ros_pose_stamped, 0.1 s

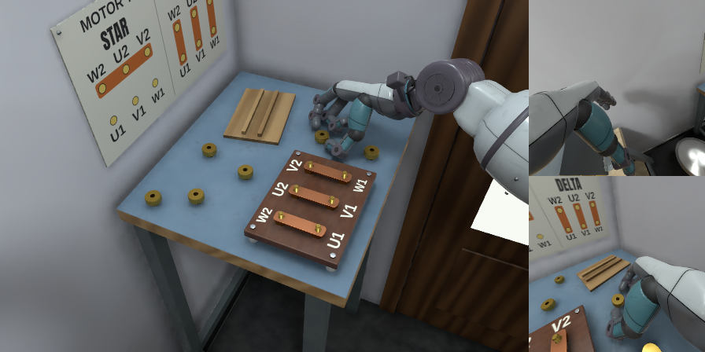R 722 -516 3, 47 44 -77, 70 -72 1, 26, tips 24 26 133, 25 90 135, 9 55 93. L 825 151 329, 0 0 -100, -100 0 0, 119, tips 21 13 152, 30 -130 154, 6 -130 154. Base. Camera 518 105 570, 33 -62 -71, -90 -43 -4
right_pose: {position: {x: 0.7220, y: -0.5156, z: 0.0035}, orientation: {x: -0.870, y: -0.354, z: -0.319, w: 0.125}}
right_gripper: {position: 0.0257}
right_thumb: {thumb_x: 0.0238, thumb_y: 0.0264, thumb_z: 0.1330}
right_index: {index_x: 0.0246, index_y: 0.0904, index_z: 0.1352}
right_middle: {middle_x: 0.0087, middle_y: 0.0546, middle_z: 0.0928}
left_pose: {position: {x: 0.8250, y: 0.1513, z: 0.3295}, orientation: {x: 0.707, y: -0.707, z: 0.000, w: 0.000}}
left_gripper: {position: 0.1190}
left_thumb: {thumb_x: 0.0213, thumb_y: 0.0135, thumb_z: 0.1519}
left_index: {index_x: 0.0300, index_y: -0.1296, index_z: 0.1536}
left_middle: {middle_x: 0.0058, middle_y: -0.1301, middle_z: 0.1545}
base: {forward: 0.0000, left: 0.0000, turn_left: 0.000}

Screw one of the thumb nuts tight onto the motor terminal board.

right_pose: {position: {x: 0.7207, y: -0.5166, z: 0.0113}, orientation: {x: -0.868, y: -0.359, z: -0.320, w: 0.125}}
right_gripper: {position: 0.0258}
right_thumb: {thumb_x: 0.0238, thumb_y: 0.0265, thumb_z: 0.1329}
right_index: {index_x: 0.0245, index_y: 0.0903, index_z: 0.1356}
right_middle: {middle_x: 0.0088, middle_y: 0.0546, middle_z: 0.0931}
left_pose: {position: {x: 0.8250, y: 0.1513, z: 0.3296}, orientation: {x: 0.707, y: -0.707, z: 0.000, w: 0.000}}
base: {forward: 0.0000, left: -0.0002, turn_left: 0.000}
